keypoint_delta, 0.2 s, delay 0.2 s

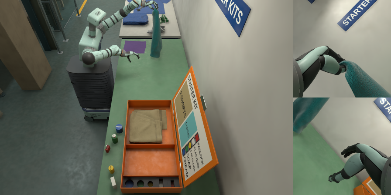R -109 1005 1370, 41 91 7, 89 -41 17, 70, tips 13 -2 104, 18 80 105, 3 80 105. L 96 707 1725, 75 65 -13, -64 76 10, 0, tips 12 -29 105, 18 -42 106, 3 -41 106. Base. Camera 1238, 0 74 67, 100 0 0

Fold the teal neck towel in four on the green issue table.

R500501498t500500500i500500500m500500500 L500500497501500501501500501t507456472i495530481m502516490 B501385499
